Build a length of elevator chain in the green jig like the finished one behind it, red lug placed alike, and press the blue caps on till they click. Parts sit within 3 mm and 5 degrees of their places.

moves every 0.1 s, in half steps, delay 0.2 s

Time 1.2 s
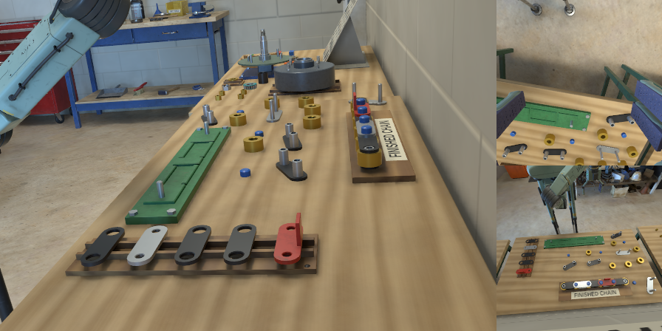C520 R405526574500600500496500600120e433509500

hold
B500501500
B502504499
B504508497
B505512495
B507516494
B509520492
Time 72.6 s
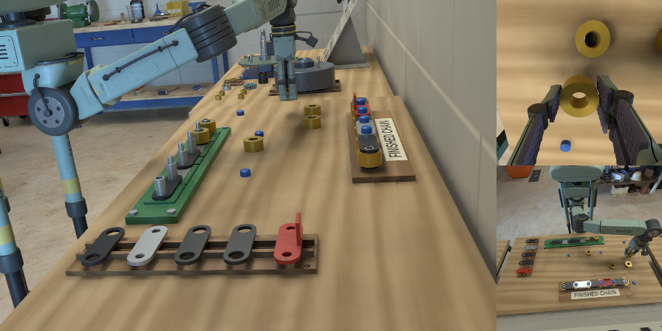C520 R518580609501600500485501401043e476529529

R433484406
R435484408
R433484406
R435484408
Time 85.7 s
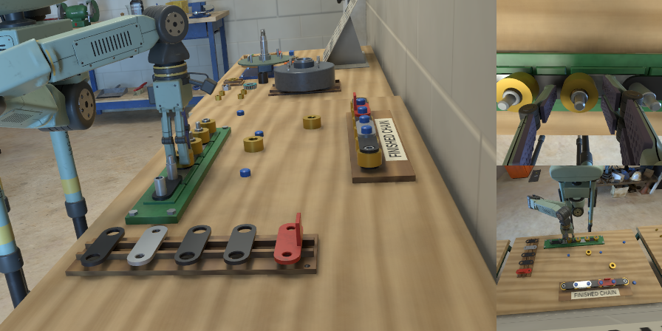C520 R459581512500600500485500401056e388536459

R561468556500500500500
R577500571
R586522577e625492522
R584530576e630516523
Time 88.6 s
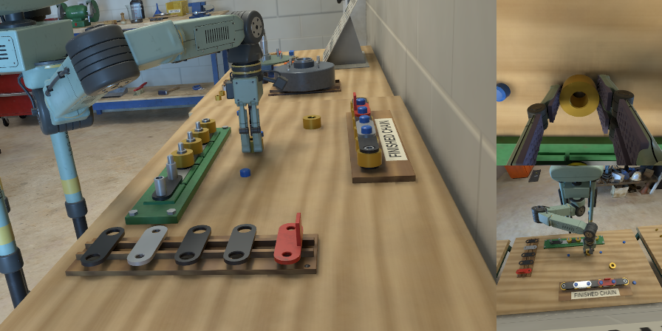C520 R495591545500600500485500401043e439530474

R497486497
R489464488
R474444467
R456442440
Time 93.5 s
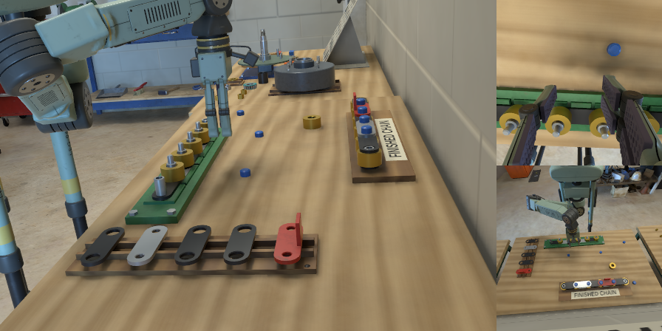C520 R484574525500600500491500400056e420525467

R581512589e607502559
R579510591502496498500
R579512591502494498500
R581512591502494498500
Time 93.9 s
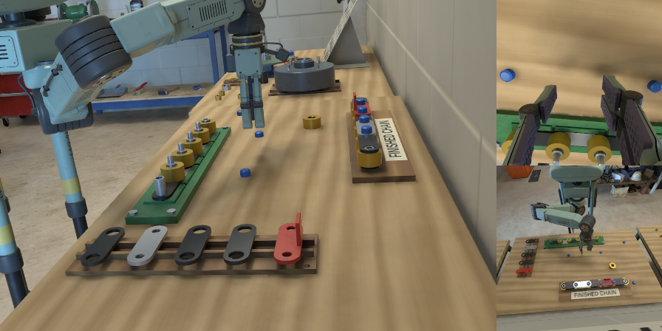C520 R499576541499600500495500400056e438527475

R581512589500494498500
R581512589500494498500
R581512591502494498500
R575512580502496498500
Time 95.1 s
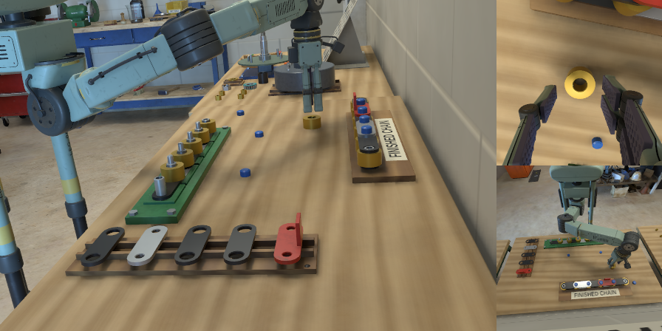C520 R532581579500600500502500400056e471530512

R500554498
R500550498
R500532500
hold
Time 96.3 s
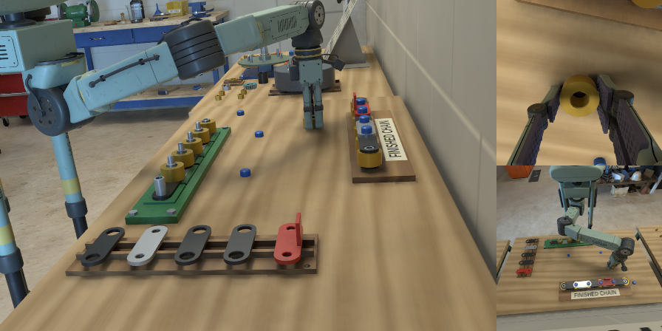C520 R532591579500600500502500400043e472535511

hold
hold
R497496497
R488480484500496500500
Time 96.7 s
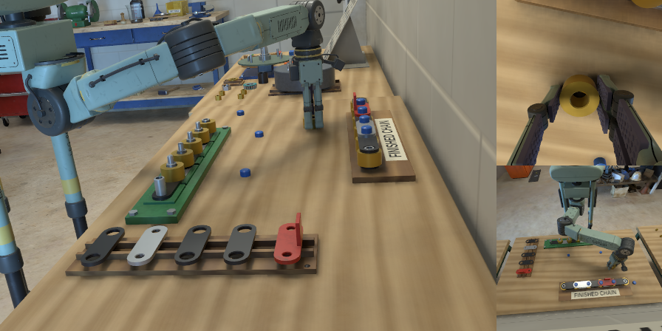C520 R532591579500600500502500400043e472535511

R477462468500492500500
R456458440500486500500
R439466419500482500500
R431476409500478502500
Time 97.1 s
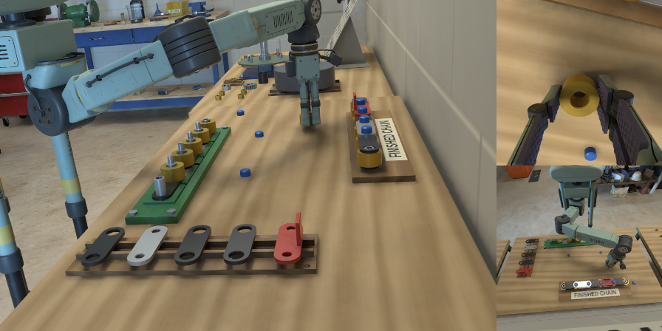C520 R529587575501600500506500400043e470533508

R429480407500476502500
R428482405500476502500e426504414
R430482403498478502500e423510418
R430482405498478502500e418510426
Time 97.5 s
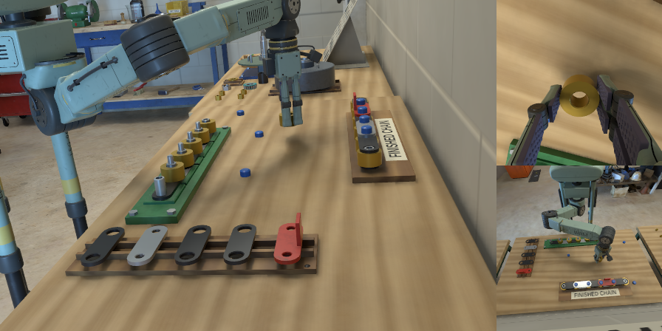C520 R515582556501600500522500402043e457530490

R428484405498476502500
R428482405500476502500
R431482407500478502500
R428482403500478500500
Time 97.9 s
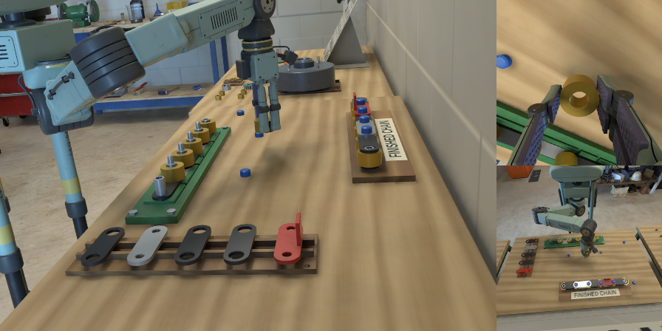C520 R499578535501600500539500408043e436532471

R428482403498478500500e390504456
R428484405498476502500e386494467
R428482405498476502500e386496476
R431482407500478502500e384492484
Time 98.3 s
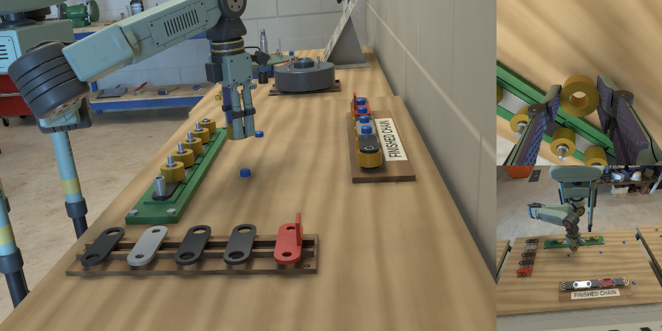C520 R486575518501600500551500414043e420535463

R431482407500478502500e384492492
R430482405500478500500e384484505
R428484405500476500500e389496508
R430486405498478500500e395490517
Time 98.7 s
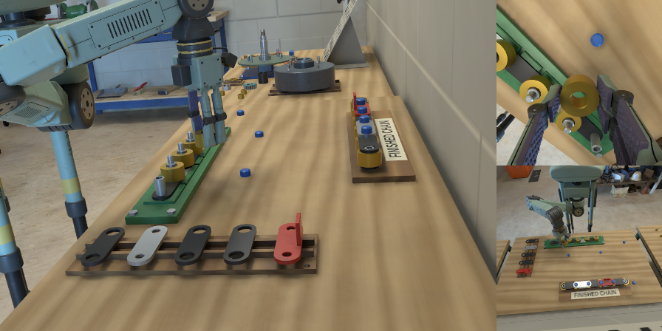C520 R472572499500600501564500423043e396533460

R433492408498478502500e408498518
R445506424498482502500e423492521
R459520445500486500500e440498517
R480516472
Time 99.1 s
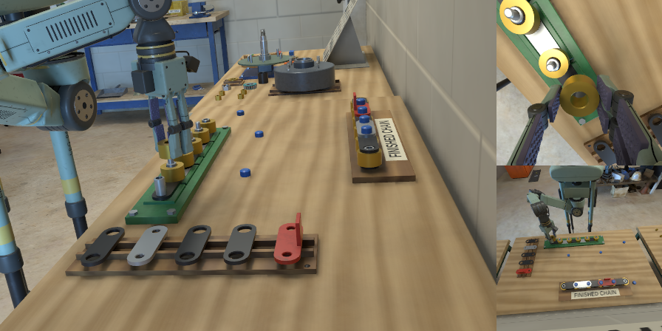C520 R458570480500600501575500434043e374532462

R492506492
hold
hold
R502516500
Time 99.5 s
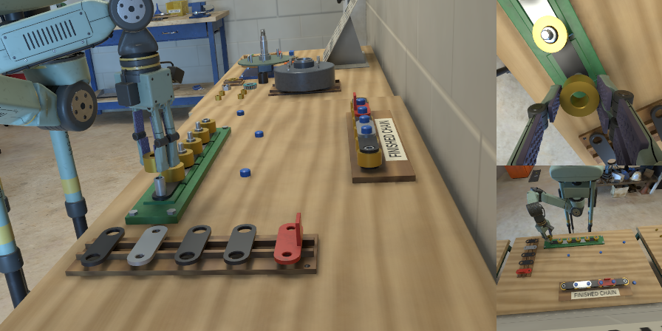C520 R453573475500600501578500438043e366533464

R500532500
R500540502
R500534502
R500534500
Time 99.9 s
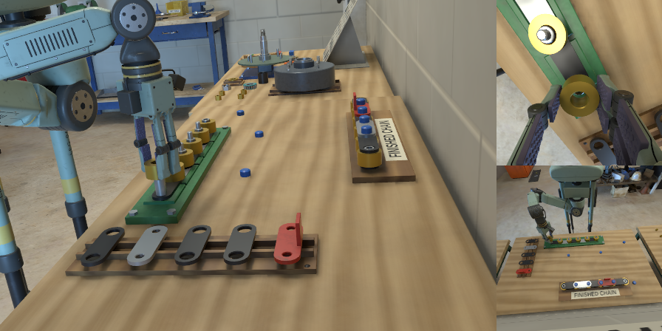C520 R454578475500600501578500438043e365535464

R500536500
R500526500
hold
hold
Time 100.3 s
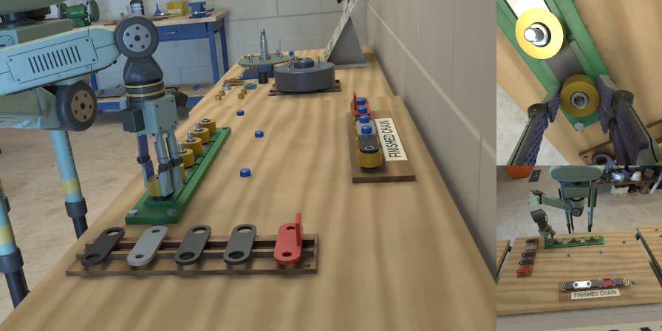C520 R454585475500600501578500438043e365538463

R500502500500500500513
hold
hold
hold
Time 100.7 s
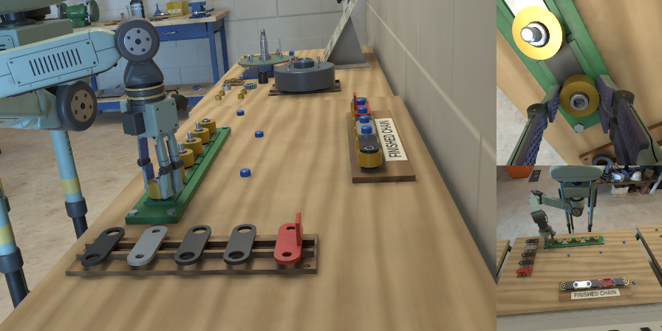C520 R454585475500600501578500438046e365538463

R500494500
R500474500
R499454494498498500500
R489454468498488500500
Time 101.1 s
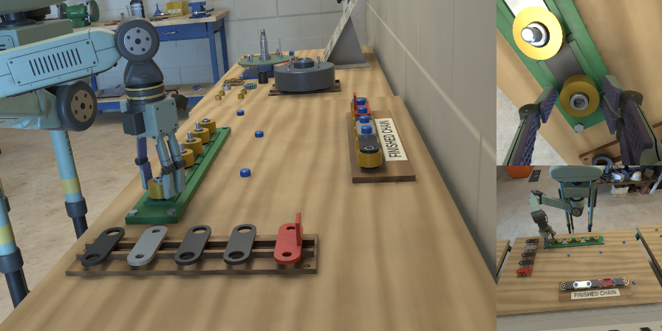C520 R454584475500600501578500438056e365538463

R477468440500478500500e477482515
R469488415502472500500e467488517
R465502405500468500500e472506510
R464514401500466500500e475510507
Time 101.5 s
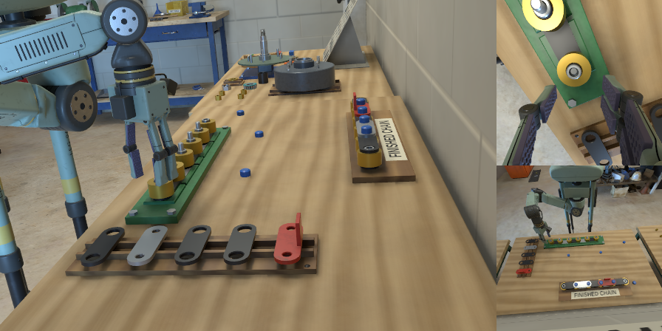C520 R451576467500600500584500446056e363535465

R465516403498466500500e481500508
R465514403498466500500e487504505
R467514405498466500500
R472514420498472500500
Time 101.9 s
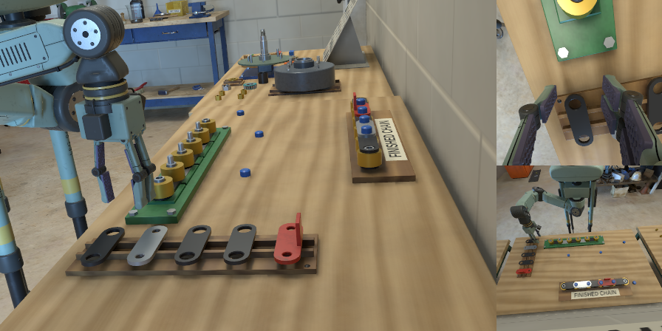C520 R444578447500600501594500467056e358536467

R479510441498478500500
R487506468
hold
hold
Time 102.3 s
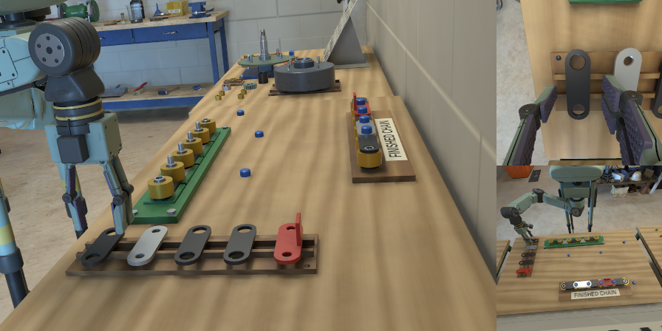C520 R438581432500600501599500485056e357539466

R502500500
hold
R500502500500500500491
R500516502
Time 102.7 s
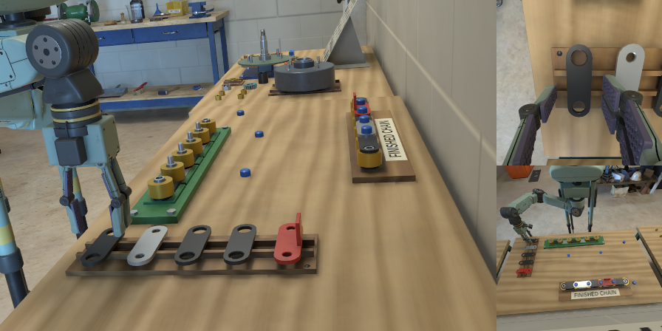C520 R438581431500600500599500485056e357540466

R500530502
R500534500
R498526500
R500514500
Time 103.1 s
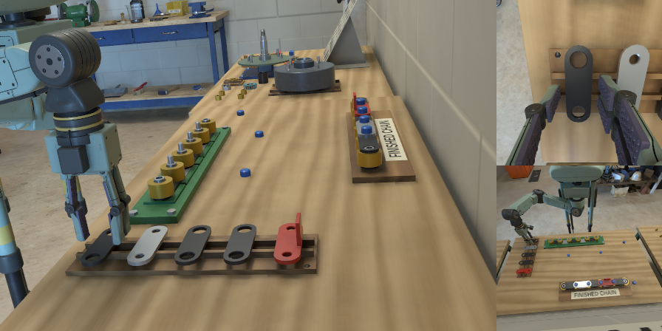C520 R438586432500600500599500485047e356542466

R500504500
hold
hold
R500500500500500500476
hold
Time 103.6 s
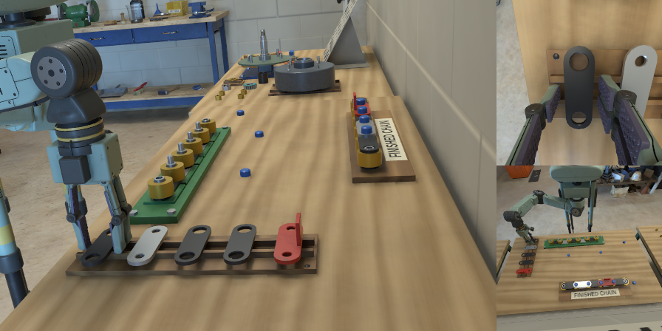C520 R438588432500600500599500485047e356543465

hold
hold
hold
hold
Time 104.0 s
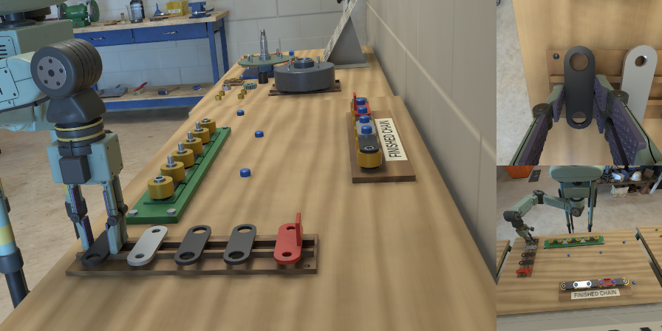C520 R438588432500600500599500485035e356543465

hold
hold
R501484506
R503458514
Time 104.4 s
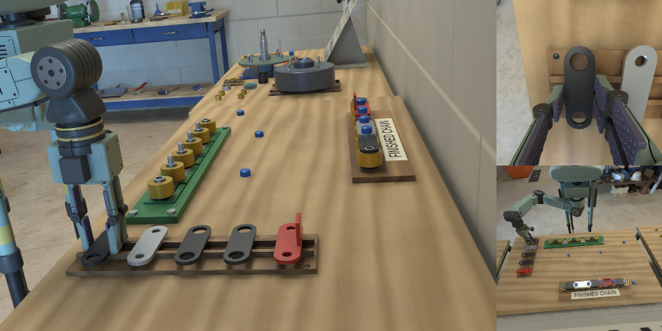C520 R438588432500600500599500485035e356543465

R510440539
R518442574
R526458601
R529472613
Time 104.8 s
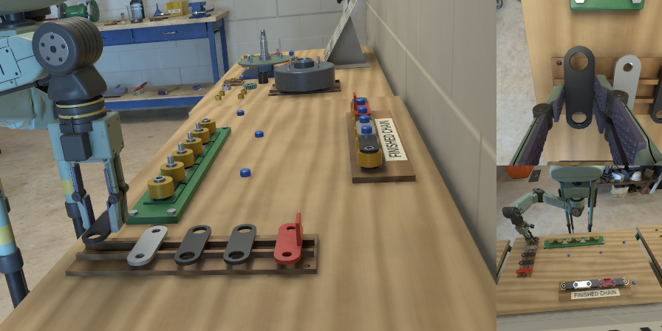C520 R439579437500600500599500485035e356539466

R529482614
R529484616e513468505
R529486616
R529486616
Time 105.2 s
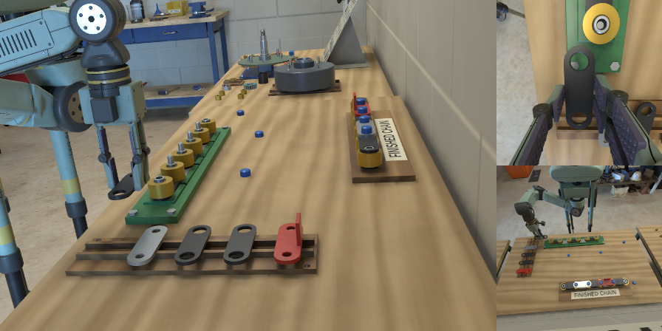C520 R445574460500600499599500485035e357534468

R531486616
R530484620e549480489
R529484616e560490483
R530484618e577500477
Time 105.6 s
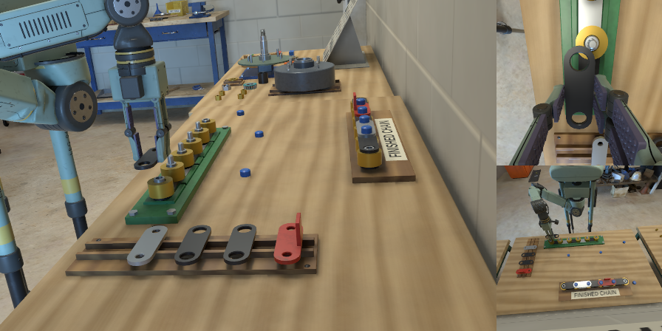C520 R451571483500600499599500485035e362526468

R531488616e586494481
R531490616e597494485
R526500603e594498488
R520516582e574500494
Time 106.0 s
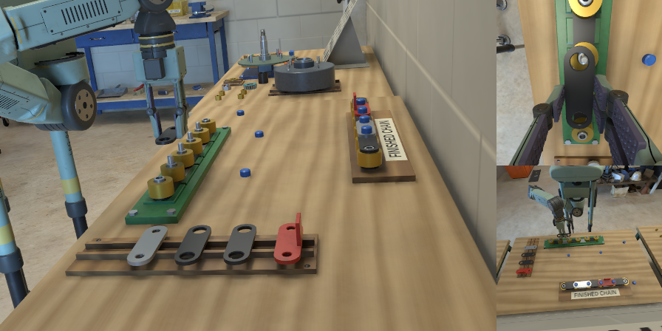C520 R458568510500600499599500485035e382524464

R513522552e545496500
R507514523
hold
hold
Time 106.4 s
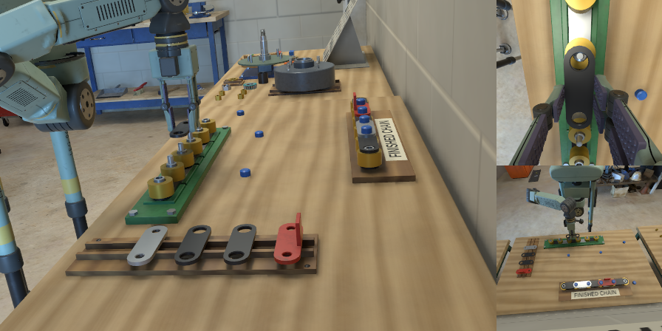C520 R461571522500600500599500485035e393523464

R500516500
R500534500
R498540500
R500530500
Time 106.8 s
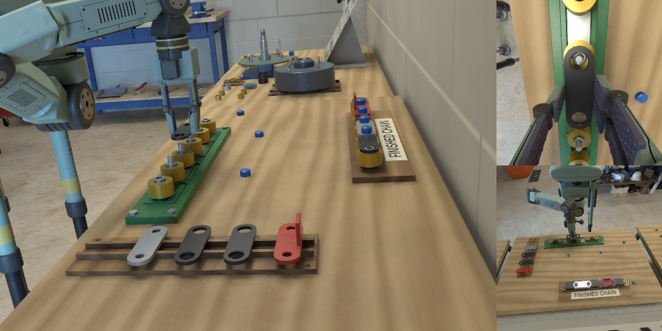C520 R461573522500600500599500485035e392523464

R500520500
R500514500
R500508500
R500502500
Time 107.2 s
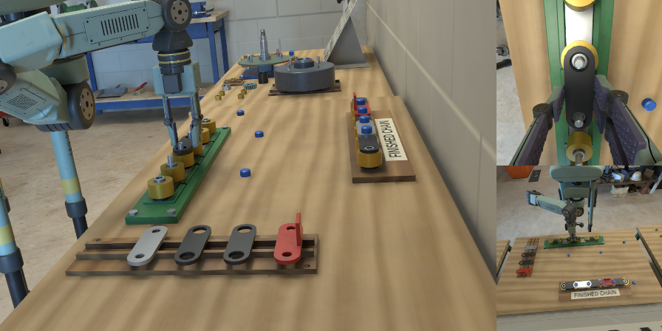C520 R461579522500600500599500485035e393526462

hold
hold
R500502500500500500512
hold
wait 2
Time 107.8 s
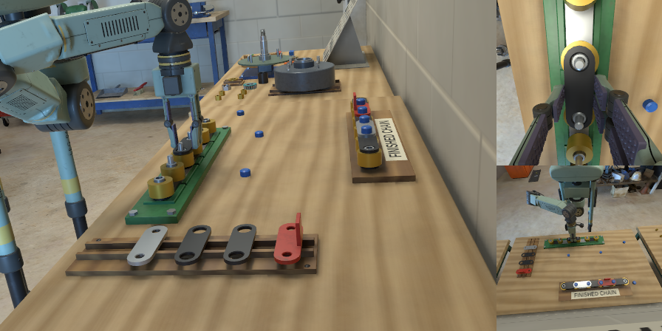C520 R461580522500600500599500485039e393526462

hold
hold
R500484500
R502456498
R507442474
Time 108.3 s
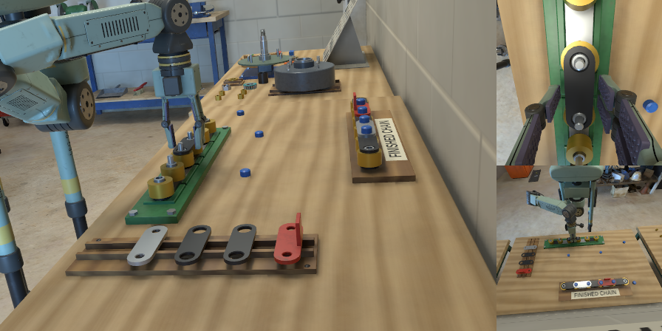C520 R461580522500600500599500485047e393526462

R517452437
R526476404
R533494388
R533506386e484526491
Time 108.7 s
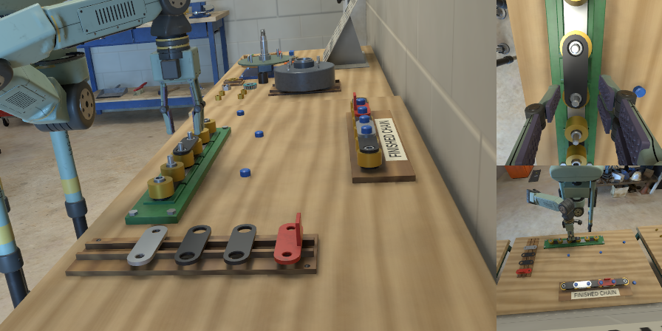C520 R462570516500600500599500485047e391525463

R532512385
R530514385
R533514386
R533514386e502500500
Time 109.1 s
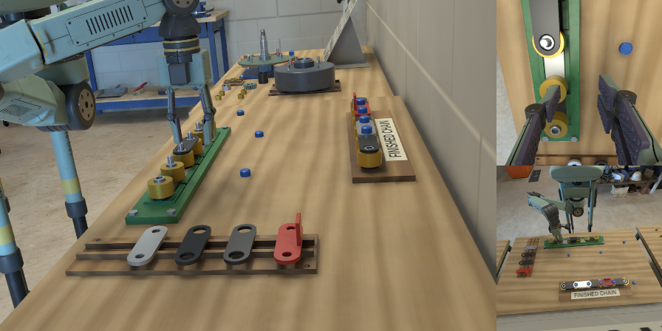C520 R469571491500600501599501485047e387533460

R533514388e505484505
R533512386e515488503
R535512386
R533514388
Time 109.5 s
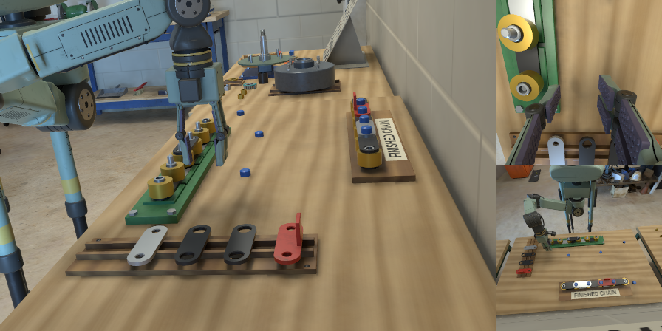C520 R476573468499600501599501485047e389533460

R534514384
R534514384
R533516386
R531518397
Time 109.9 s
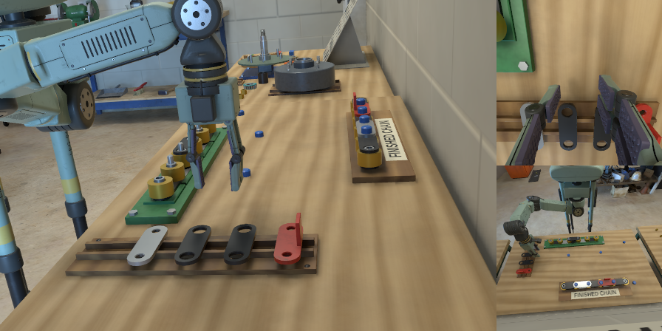C520 R482576447499600501599501485047e395535459

R525524417
R517520447
R509512476
hold
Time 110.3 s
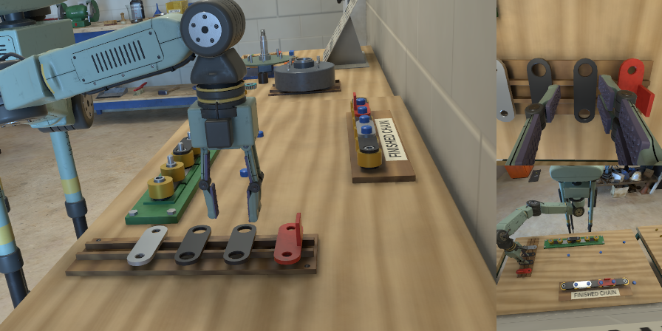C520 R488580426499600502599501485047e407539459

hold
R500500500
R500508500
R500524500
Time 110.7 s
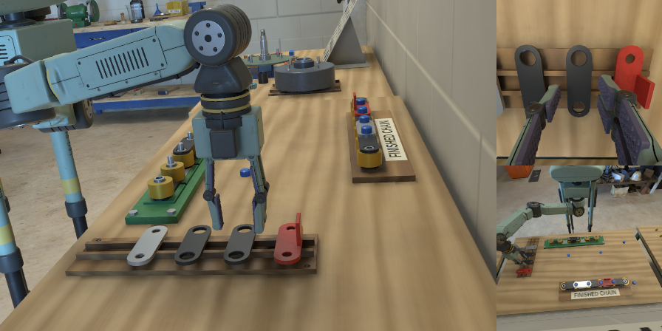C520 R488581424500600501599500485047e408539459

R500536500
R500534500
R500520500
hold
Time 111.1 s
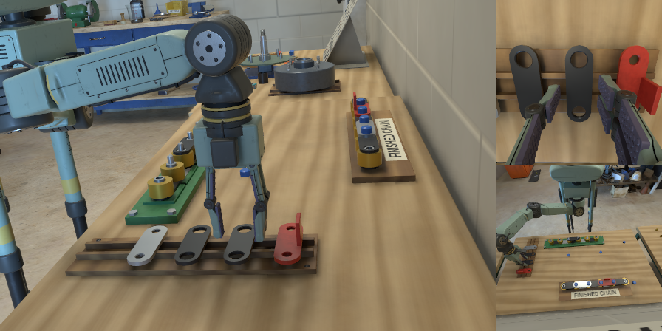C520 R488585424500600500599500485047e407541458

R500502500
hold
hold
R500500500500500500476
hold
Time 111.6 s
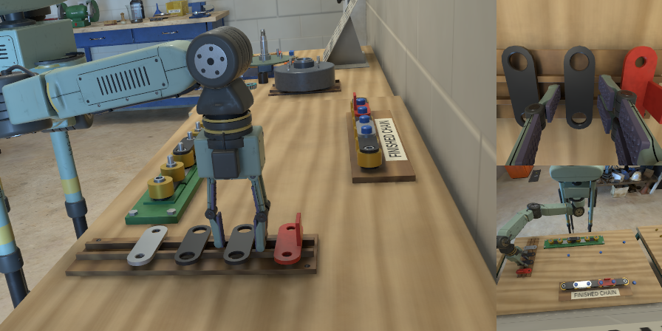C520 R488588424500600500599500485047e406542458

hold
hold
hold
hold
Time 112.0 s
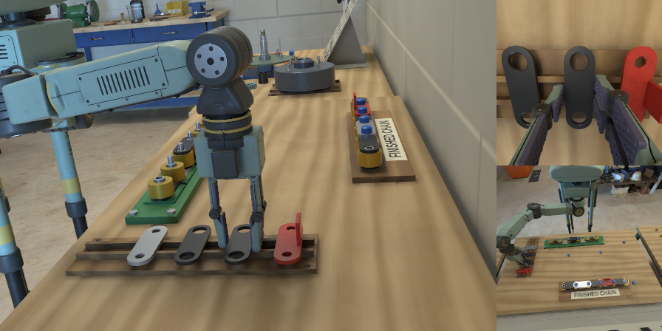C520 R488588424500600500599500485035e406542458

hold
hold
R500490508
R497472525
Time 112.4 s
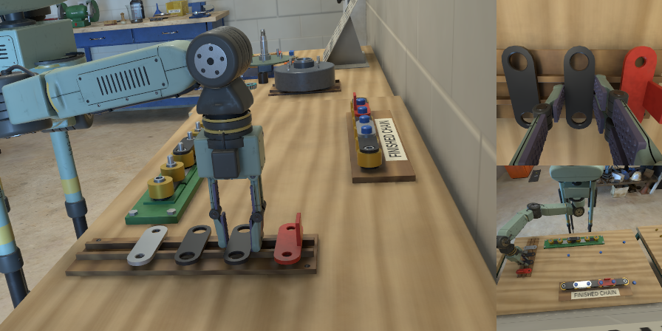C520 R488588424500600500599500485035e406542458

R491462553
R485466583
R481478602
R481482611
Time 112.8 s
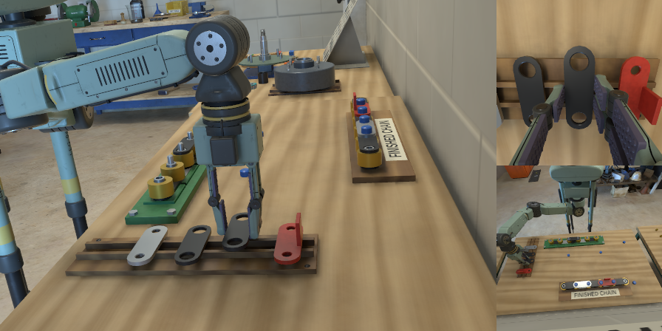C520 R487583431500600500599500485035e402539458

R482486614
R482488614
R481488612
R481488611
